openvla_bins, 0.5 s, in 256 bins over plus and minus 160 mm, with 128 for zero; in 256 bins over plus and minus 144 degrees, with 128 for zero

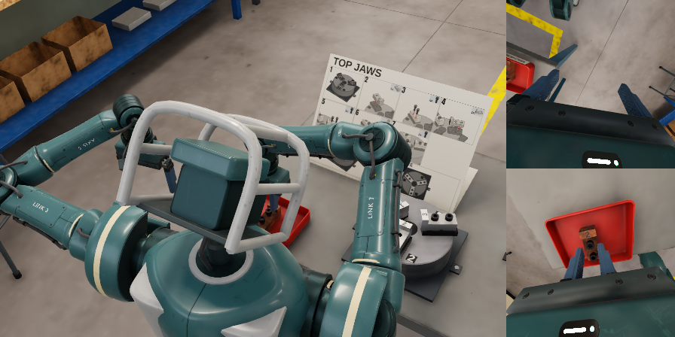R 36 85 1343, 9 72 69, 82 34 -46, 26. L -244 31 1316, 9 73 68, -92 -21 34, 110. Base. Camera 1054, -9 -72 -68

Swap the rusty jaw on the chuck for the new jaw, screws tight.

130 141 140 128 128 128 60 128 128 128 128 128 128 255 128 128 128
